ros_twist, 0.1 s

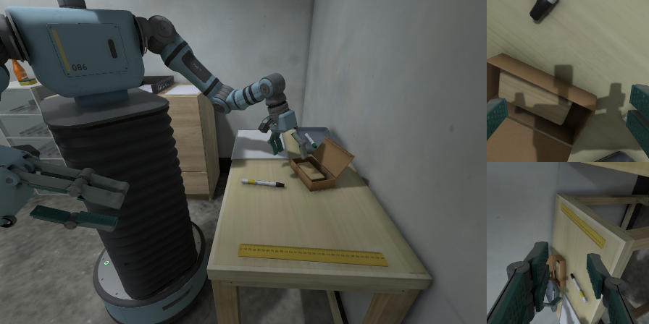R 555 -126 223, 44 77 -47, -23 -41 -88, 40. L 451 415 71, 27 15 -95, -96 14 -25, 115. Camera 861 -137 421, -67 56 -49, 66 75 -3

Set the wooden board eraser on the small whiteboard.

right_twist: {linear: {x: 0.000, y: 0.000, z: 0.000}, angular: {x: 0.00, y: 0.00, z: 0.00}}
right_gripper: {position: 0.040}
left_twist: {linear: {x: 0.083, y: -0.001, z: -0.008}, angular: {x: 0.72, y: 0.19, z: -0.60}}
left_gripper: {position: 0.115}
